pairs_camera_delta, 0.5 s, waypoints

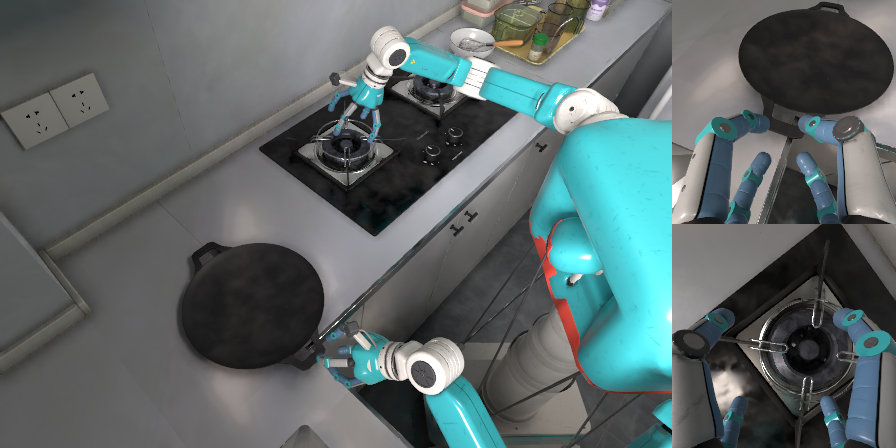R 37 -252 1147, -37 61 70, 54 -47 70, 113, tips 0 -63 123, 63 0 123, 0 63 123, -63 0 123. L -5 238 844, -73 11 67, -9 -99 6, 40, tips 0 27 123, 27 0 123, 0 -27 123, -27 0 123. Camera 884, 2 -62 -79

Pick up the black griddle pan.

R: position x=+10 y=-37 z=+31 rotation rx=-0.9 ry=+7.4 rz=+3.0 grip=+1 thumb thumb_x=+0 thumb_y=-1 thumb_z=+1 index index_x=+0 index_y=+0 index_z=+0 middle middle_x=+0 middle_y=+0 middle_z=+0 ring ring_x=+0 ring_y=+0 ring_z=+0 | L: position x=-1 y=-1 z=+7 rotation rx=+0.0 ry=-0.2 rz=-0.2 grip=+1 thumb thumb_x=+0 thumb_y=+0 thumb_z=-1 index index_x=+0 index_y=+0 index_z=+0 middle middle_x=+0 middle_y=+0 middle_z=+0 ring ring_x=+0 ring_y=+0 ring_z=+0
